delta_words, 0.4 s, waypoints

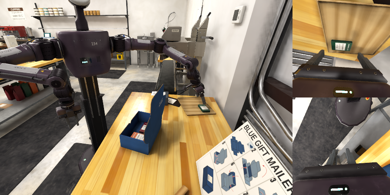R -412 502 638, 0 100 0, 83 0 56, 30. L 406 498 933, 42 91 3, -6 -1 100, 110. Base. Camera 596, 0 46 89, 100 0 0

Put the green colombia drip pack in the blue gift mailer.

R right 0 tipaway 0 L right 35 down 73 away 4 tipaway 0 open 1 B500500500
